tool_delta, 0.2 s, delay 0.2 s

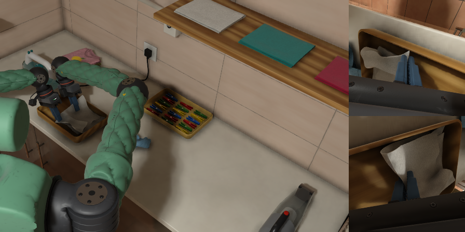R -348 1297 1411, 29 90 -31, 71 -42 -57, 4. L -412 1290 1330, 36 90 -24, -70 43 57, 3. Base. Camera 1340, 6 68 73, 100 -8 0

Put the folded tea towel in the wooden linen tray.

R501469494499501499502 L502535499501500499502 B500500500
